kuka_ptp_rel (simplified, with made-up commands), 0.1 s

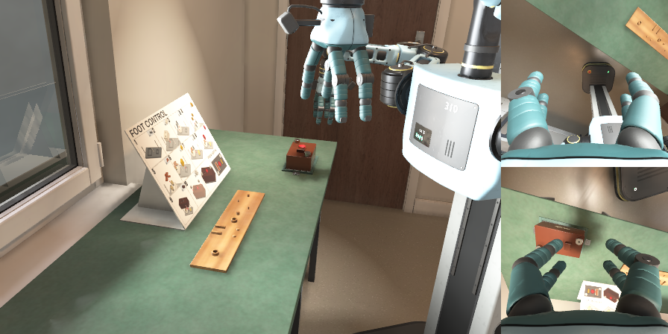R joints 85 146 -76 132 -80 93 92, 157 -512 203, 4 -1 -100, 27 96 0, 59, tips 19 -38 131, 19 37 131, -19 37 131, -19 -37 131. L joints 149 25 -127 70 -40 105 -57, 468 187 452, 0 0 -100, 0 -100 0, 112, tips 19 66 131, 19 -66 131, -19 -66 131, -19 66 131. Torso joints 575. Base. Camera 760 778 617, -25 -89 -39, -97 26 2

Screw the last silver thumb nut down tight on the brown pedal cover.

R: PTP_REL {A1 -0.25, A2 -0.23, A3 0.41, A4 -0.12, A5 0.45, A6 0.57, A7 -0.46}
R: GRIP(59.3)
